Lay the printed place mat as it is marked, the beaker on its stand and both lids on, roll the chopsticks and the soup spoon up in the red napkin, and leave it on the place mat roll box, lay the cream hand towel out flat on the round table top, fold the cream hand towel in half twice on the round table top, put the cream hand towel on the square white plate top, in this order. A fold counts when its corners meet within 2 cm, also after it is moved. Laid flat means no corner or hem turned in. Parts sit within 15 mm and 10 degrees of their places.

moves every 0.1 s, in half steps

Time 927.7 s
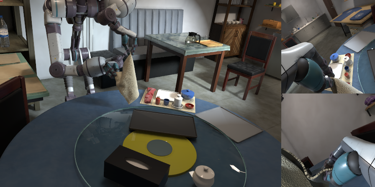C526 R471643612542529414419469450000t522547654i532565656m506556652e361668675 L494602612517599501408516464000t521453654i532437655m506440654e501512699

R486492490498490511500 L501502504501526494500
R489490490497490509500 L501502504501526494500
R488490489497488509500 L499502503501526494500e506484517
R488490489499488510500 L499502503499526496500
R486490490499488510500 L498502504501526494500
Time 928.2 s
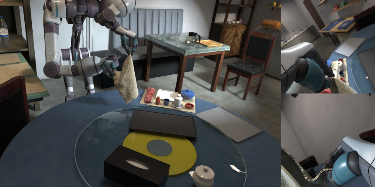C526 R468641610547531417427461444000t522547654i532565656m506556652e353667670 L494603613521598498403520484000t521453654i532436655m506440654e503509703

R487488492498488511500 L501502504501526494500
R487490492498488511500 L502502503501526494500
R488492489498490508500e466486474 L502502503499526496500
R488490489498490508500 L499502503499526496500e521500522
R488492489498488511500 L501502504501526494500e531514523
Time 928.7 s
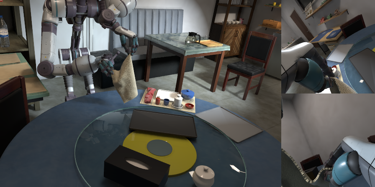C526 R465638607552534422437454437000t522547654i532565656m506556652e344664664 L495603614525597493404525509000t522453654i532436655m506440654e507507708

R489492490498488511500 L501504504501526494500
R489490490498490508500 L501502504499524496500
R491492494499494506500 L499500503499514496500
L499500503499506498500
hold
